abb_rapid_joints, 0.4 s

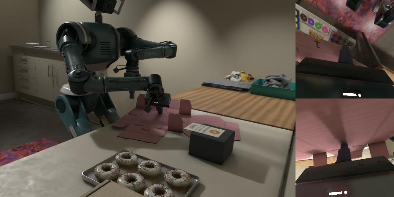R joints 53 34 -58 80 97 -77 -69, 489 -86 818, -14 64 -76, -97 -23 -1, 0. L joints 85 7 -97 113 74 -81 121, 314 -70 858, 12 -12 -99, -22 97 -15, 0. Torso joints 346. Base. Camera 983 -1088 1157, -48 84 -24, 86 50 5
T_ROB_R: MoveAbsJ [53.1,33.6,-58.0,80.4,96.6,-76.8,-69.4], vmax, fine, tool0;
T_ROB_R: g_MoveTo 0.0;
T_ROB_L: MoveAbsJ [84.7,7.0,-96.7,113.4,73.5,-80.6,121.0], vmax, fine, tool0;
T_ROB_L: g_MoveTo 0.0;
Set_torso [345.6];
Set_base [0.0,0.0,0.0];

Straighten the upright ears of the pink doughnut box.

T_ROB_R: MoveAbsJ [52.7,33.4,-58.5,80.0,96.0,-76.4,-69.5], vmax, fine, tool0;
T_ROB_L: MoveAbsJ [84.5,7.7,-96.7,112.5,73.6,-80.1,119.4], vmax, fine, tool0;
Set_base [0.1,0.0,0.0];
